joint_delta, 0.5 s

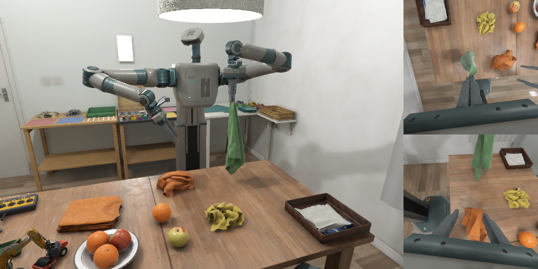R joints 107 70 -122 131 98 -44 -23, 462 -236 269, 11 53 -84, 97 -24 -3, 74. L joints 105 25 -81 107 108 -100 89, 521 64 473, 0 0 -100, 6 -100 0, 1. Torso joints 786. Base. Camera 1722 -469 712, -91 28 -32, 29 96 0

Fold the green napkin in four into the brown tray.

R427392515435554615416501 L502528498500502493459499 B500500500
